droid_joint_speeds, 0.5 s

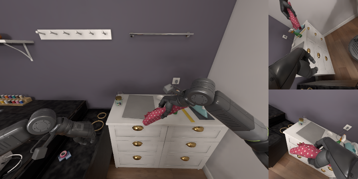R joints 74 43 -47 117 66 -91 63, 459 -124 501, -3 29 -96, 100 9 0, 26, tips 17 28 125, 21 66 126, 4 72 127, -13 61 122, -28 67 110. L joints 45 75 -38 126 93 -65 -28, 369 246 386, 16 6 -98, -34 94 0, 5, tips 15 -32 124, 16 -62 126, 6 -44 74, -10 -40 66, -21 -39 59. Torso joints 326. Base. Camera 92 5 821, 90 4 -44, 4 -100 0

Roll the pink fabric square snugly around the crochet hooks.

[0.00, 0.00, 0.00, 0.01, 0.00, 0.00, 0.00, 0.76, 0.000, 0.000, 0.000, 0.000, 0.000, 0.000, 0.000, 0.000, 0.000, 0.000, 0.000, 0.000, 0.000, 0.000, 0.000, 0.00, 0.01, 0.00, 0.01, 0.00, 0.00, 0.00, 0.94, 0.000, 0.000, 0.000, 0.000, 0.000, 0.000, 0.000, 0.000, 0.000, 0.000, 0.000, 0.000, 0.000, 0.000, 0.000, 0.000, -0.009, -0.001, 0.003]
